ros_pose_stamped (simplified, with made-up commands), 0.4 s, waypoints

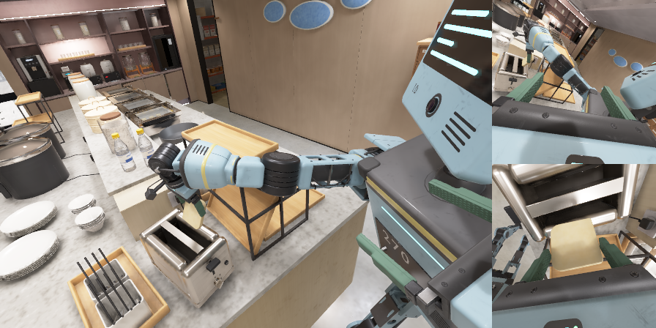R 621 -337 1136, -11 -16 -98, 63 -77 6, 92. L 276 100 1401, 19 -98 -7, -91 -20 35, 110. Camera 485 288 1639, -8 -85 -52, -98 17 -12
right_pose: {position: {x: 0.6214, y: -0.3366, z: 1.1364}, orientation: {x: 0.939, y: 0.330, z: -0.078, w: 0.060}}
right_gripper: {position: 0.0915}
left_pose: {position: {x: 0.2758, y: 0.1002, z: 1.4012}, orientation: {x: 0.638, y: -0.357, z: 0.439, w: 0.522}}
left_gripper: {position: 0.1100}

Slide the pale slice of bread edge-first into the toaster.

right_pose: {position: {x: 0.6290, y: -0.3246, z: 1.1033}, orientation: {x: 0.937, y: 0.336, z: -0.077, w: 0.059}}
right_gripper: {position: 0.0912}
left_pose: {position: {x: 0.2757, y: 0.1003, z: 1.4013}, orientation: {x: 0.638, y: -0.357, z: 0.439, w: 0.522}}
